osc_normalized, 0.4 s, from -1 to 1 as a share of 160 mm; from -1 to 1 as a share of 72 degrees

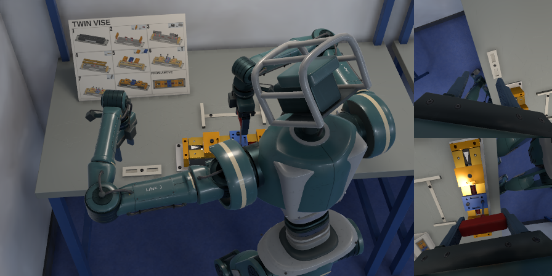R 303 45 198, -2 1 -100, -96 26 2, 80. L 363 414 176, 0 0 -100, 66 -75 1, 61. Base. Camera -687 597 1409, 60 -26 -75, -41 -91 -1

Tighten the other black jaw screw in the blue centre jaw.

[0.001, 0.000, -0.034, -0.005, 0.000, -0.383, -0.25, 0.000, 0.000, 0.000, 0.000, 0.000, 0.000, -0.11, 0.000, 0.000, 0.000]
